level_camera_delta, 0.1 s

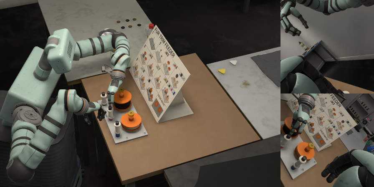R -178 1199 1138, 2 100 2, 81 -3 58, 32, tips 13 17 105, 18 61 105, 3 61 105. L -131 1323 1351, -11 94 -32, 13 34 93, 0, tips 18 -37 68, 14 -40 105, 5 -37 62. Base. Camera 1428, 0 68 73, 100 0 0

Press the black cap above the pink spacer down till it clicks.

R500500500500500500501t500499500i500501500 L500492500t500500500i500501499m500500500 B500500500
